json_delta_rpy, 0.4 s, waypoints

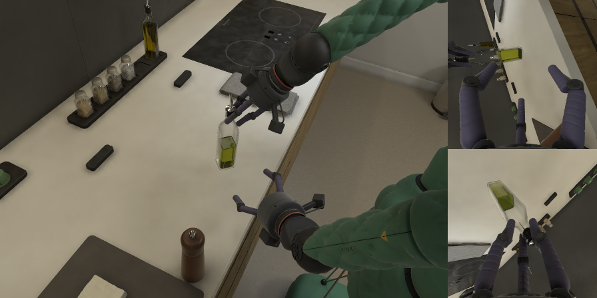R 582 14 216, 55 15 -82, 17 94 28, 29. L 462 131 129, 61 -61 -50, -66 -5 -75, 92. Camera 365 601 777, 25 -63 -73, -90 -43 6

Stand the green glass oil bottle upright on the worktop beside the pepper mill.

{"right": {"position": {"x": -38.8, "y": 103.4, "z": 0.0}, "rotation": {"roll": 0.0, "pitch": 0.0, "yaw": -0.4}, "grip": 0.00}, "left": {"position": {"x": -61.5, "y": 81.4, "z": 15.0}, "rotation": {"roll": 0.2, "pitch": 0.0, "yaw": 0.1}}}
